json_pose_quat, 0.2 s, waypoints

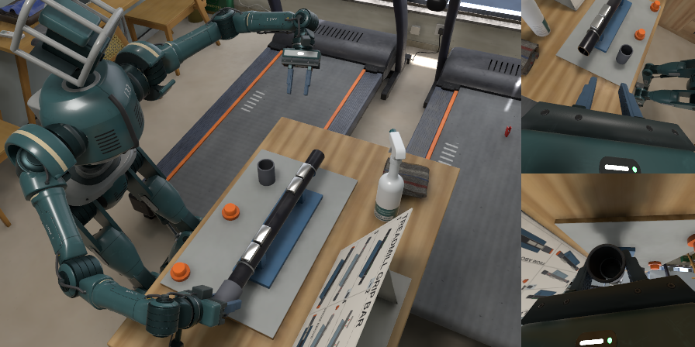R 604 -259 86, 18 70 -70, -97 -1 -25, 51. L 483 382 217, 18 -67 -72, -97 -26 -1, 40. Base. Camera 998 -666 1082, -38 58 -72, 87 48 -7
{"right": {"position": [0.604, -0.259, 0.086], "rotation": [0.345, -0.686, 0.615, 0.180], "gripper": 0.051}, "left": {"position": [0.483, 0.382, 0.217], "rotation": [0.226, 0.734, -0.567, 0.298], "gripper": 0.040}, "base": [0.000, 0.000, 0.000]}

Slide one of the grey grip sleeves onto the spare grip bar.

{"right": {"position": [0.604, -0.249, 0.087], "rotation": [0.346, -0.686, 0.614, 0.180], "gripper": 0.040}, "left": {"position": [0.483, 0.382, 0.218], "rotation": [0.225, 0.734, -0.567, 0.298]}}
